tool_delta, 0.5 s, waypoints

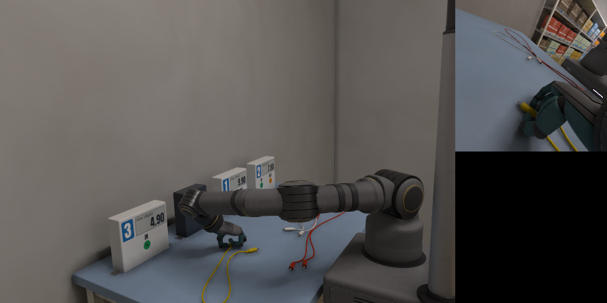R -10 491 1041, -2 94 34, 100 0 6, 8, tips 15 25 91, 15 54 92, 5 37 62. Base. Camera 489, -1 18 98, 100 5 0

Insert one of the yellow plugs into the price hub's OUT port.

R499500502500500500496t499499500i500494500m500500499 B500500500
